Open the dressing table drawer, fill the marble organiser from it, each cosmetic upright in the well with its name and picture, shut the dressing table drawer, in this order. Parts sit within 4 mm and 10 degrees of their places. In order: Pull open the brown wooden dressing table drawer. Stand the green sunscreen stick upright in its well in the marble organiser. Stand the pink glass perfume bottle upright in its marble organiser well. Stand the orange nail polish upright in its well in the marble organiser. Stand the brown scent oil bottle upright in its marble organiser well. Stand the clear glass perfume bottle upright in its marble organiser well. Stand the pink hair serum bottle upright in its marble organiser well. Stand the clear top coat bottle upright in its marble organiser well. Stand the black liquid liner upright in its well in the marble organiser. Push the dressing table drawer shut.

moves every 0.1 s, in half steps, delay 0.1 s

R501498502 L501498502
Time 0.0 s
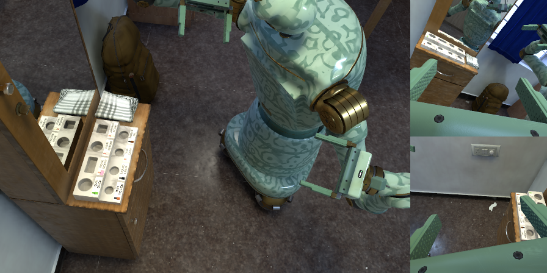C558 R514662421498550413403477489110e468683493 L578683349408507538533464587110e643746352

R503492500e504486515 L501492502e510492503
R505476504498500501500e511464542 L504478502498500501500e527472510
R506458505e520444557 L505460504e538452511
R506446505e524436557 L505448504e539440506
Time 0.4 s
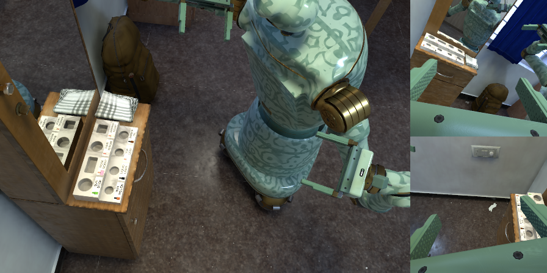C558 R514658421497550413403477490110e469679497 L578680349408507538533464587110e645744352

R501446502e525436547 L503444500e534436499
R497452500e524444539 L500450500e531440502
R497462500e523454535 L499460498e530446510
R496476498e521466532 L496476498e529456519
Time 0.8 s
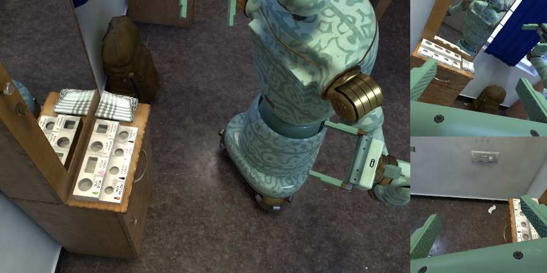C558 R515648421498550413403477489110e474666507 L578669349408507538533464587110e652731352

R496492498e511484522 L498492497e521474515
R497500500502500499500 L499500498502500499500
R497502500 L499500498
hold
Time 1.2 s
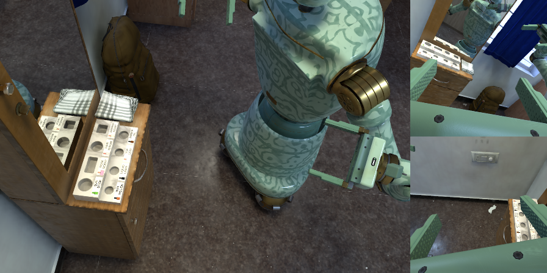C558 R514646421498550414403478489110e477662512 L578668349408507538533463587110e657725355

hold
B501500501
B504499504
B509499510
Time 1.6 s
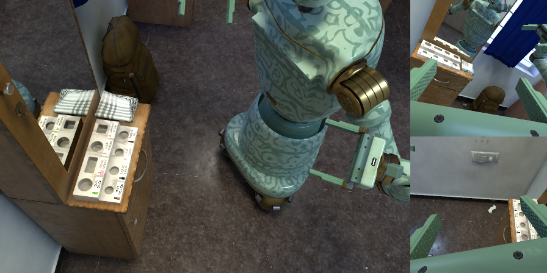C558 R514646421498550414403478489110e476662511 L578667349408507538533463587110e657725354

B515498516
B519498521
B523497524
B525497527
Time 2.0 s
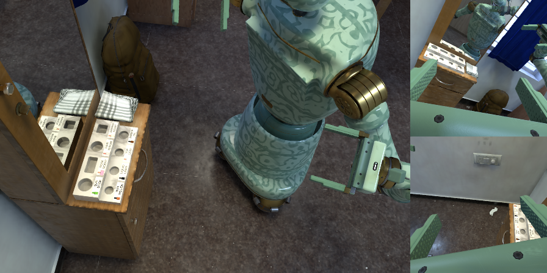C558 R510646413502550414404478484110e469662503 L577667344406507533529463589110e656725354

B526497528
B524498527
B522498524
B519498521
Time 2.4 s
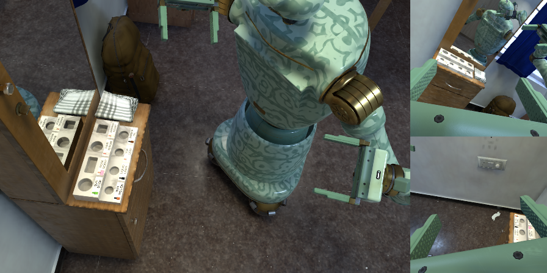C558 R504646400509550414405478477110e457662487 L577667337404507526522463590110e655725353

B515498516
B510498511
hold
hold
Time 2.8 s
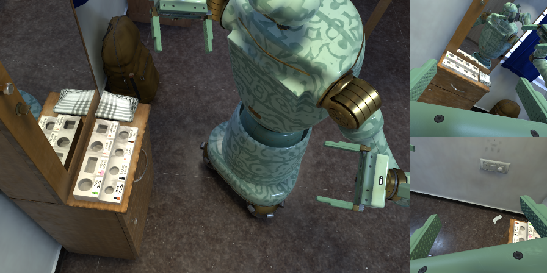C558 R502646394513550415406478473110e450662477 L577667333403507522518463591110e654725353

hold
hold
hold
hold
hold
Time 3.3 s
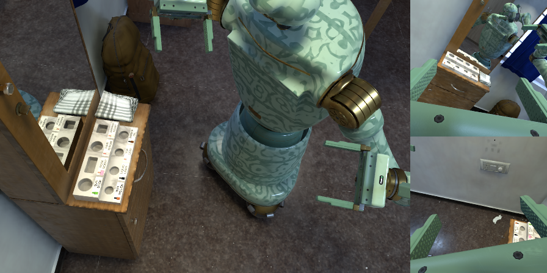C558 R502646394513550415406478473110e450662477 L577667334403507522518463591110e654725353

hold
L497498500501502502500
L493496498504502505500
L488494497506504508500
L482490496510506513500e490506497
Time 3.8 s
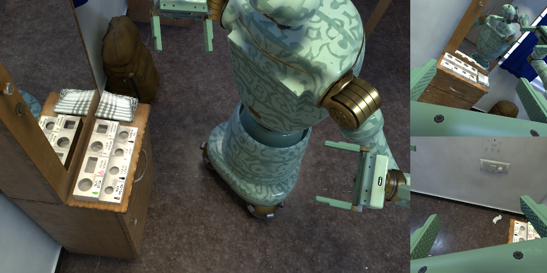C558 R502646394513550415406478473110e450662477 L576667333403505523520462590110e653725352

L478488494514508515500e488508497
L473488490516510518500e484510495
L466486488521510522500e478512494
L459486485525510524500e475514493
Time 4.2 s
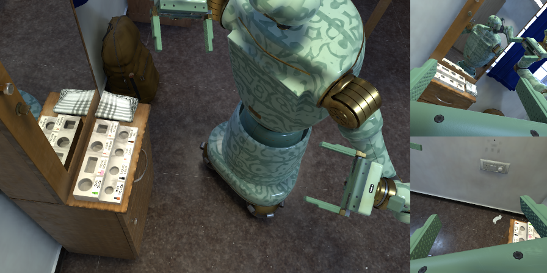C558 R502646394513550415406478473110e450662477 L571665332405491529530456585110e650726351

L455486483529512523500e472516493
L450488480532512523500e468516491
L443492477538510524500e465518493
L433498477542510523500e464518495
